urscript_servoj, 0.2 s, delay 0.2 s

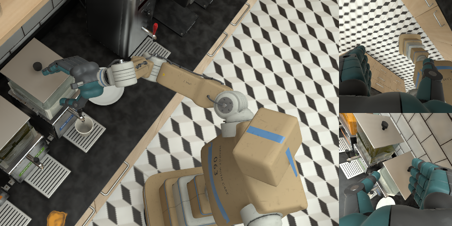R joints 48 50 115 33 -109 90, 628 -392 487, 76 -22 -61, 13 -87 48, 88, tips 0 -59 181, 43 55 184, 14 55 184, -14 55 184, -43 55 184. L joints 26 141 120 -33 89 -65, 281 338 524, 0 0 -100, 0 -100 0, 156, tips 0 97 180, 43 -93 183, 14 -93 183, -14 -93 183, -43 -93 183. Torso joints 653. Camera 557 194 1769, -21 -32 -93, -97 18 16
servoj([0.8364, 0.8716, 1.9989, 0.5735, -1.8958, 1.5653]) # right
rq_move(111) # right
set_thumb([0.000, -0.059, 0.181]) # right
set_index([0.043, 0.055, 0.184]) # right
set_middle([0.014, 0.055, 0.184]) # right
set_ring([-0.014, 0.055, 0.184]) # right
set_little([-0.043, 0.055, 0.184]) # right
servoj([0.4465, 2.4694, 2.0962, -0.5787, 1.5571, -1.1258]) # left
rq_move(0) # left
set_thumb([0.000, 0.097, 0.180]) # left
set_index([0.043, -0.093, 0.183]) # left
set_middle([0.014, -0.093, 0.183]) # left
set_ring([-0.014, -0.093, 0.183]) # left
set_little([-0.043, -0.093, 0.183]) # left
set_torso([0.653])

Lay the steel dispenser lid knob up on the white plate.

servoj([1.0204, 0.9466, 1.5166, 0.7719, -1.8837, 1.2374]) # right
servoj([0.4443, 2.4731, 2.0953, -0.5772, 1.5564, -1.1286]) # left
